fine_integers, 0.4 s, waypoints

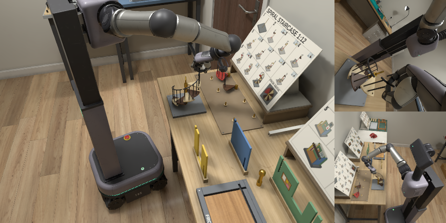R 341 -336 188, 1 26 -97, -73 66 17, 0, tips 14 31 91, 16 42 91, 6 38 53, -9 36 47. Base. Camera -174 -1185 856, 29 69 -67, 90 -43 -5
34092,-33551,18804,-11911,27602,3542,0,1436,3063,9050,1607,4205,9147,575,3760,5266,-904,3647,4688,0,0,0

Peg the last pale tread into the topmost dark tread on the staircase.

34086,-33645,18151,-11836,27621,3506,0,1473,3560,8845,1675,3706,8791,574,3764,5261,-903,3655,4691,-13,-4,-1
